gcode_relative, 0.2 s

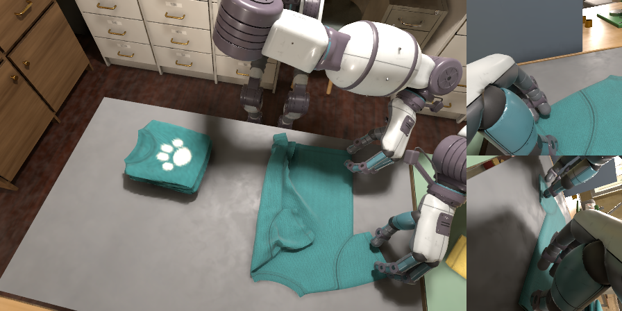R 632 226 35, 9 -58 -81, 100 1 10, 32, tips 21 32 153, 30 84 155, 6 84 154. L 868 282 33, 18 -38 -91, -98 -14 -14, 33, tips 21 -32 153, 30 -85 155, 5 -84 155. Base. Camera 1061 -14 694, -49 -10 -87, -19 98 0

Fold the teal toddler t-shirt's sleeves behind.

T1 G91 G1 X-1.5 Y0.9 Z-6.5 A0.6 B0.4 C0.2 S32.5
T2 G91 G1 X0.3 Y-0.4 Z-7.0 A0.0 B0.0 C0.2 S32.5
